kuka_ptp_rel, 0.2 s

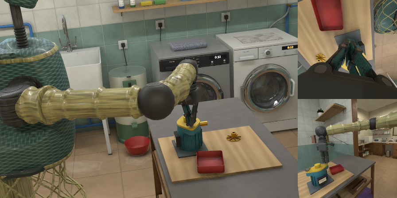R joints 95 22 82 103 93 83 -167, 683 84 177, 0 0 -100, -92 39 0, 3. Torso joints 734. Camera 629 -1586 934, -7 93 -36, 100 4 -9

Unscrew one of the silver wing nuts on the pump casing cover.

GRIP(0.0)
